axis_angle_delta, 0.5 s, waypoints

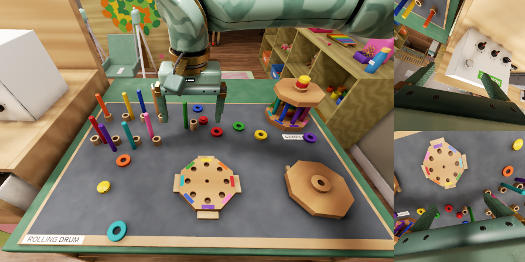R 494 13 176, 0 0 -100, 0 100 0, 110. L 509 486 277, 80 8 -59, -20 97 -13, 110. Base. Head 0 46. Camera 195 1 441, 69 0 -72, 0 -100 0

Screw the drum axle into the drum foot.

right position: 0.0 0.0 0.0
left position: 6.3 -2.7 3.7; rotation: -0.05 -0.91 -0.41 29.9
base: 0.0 0.0 0.0
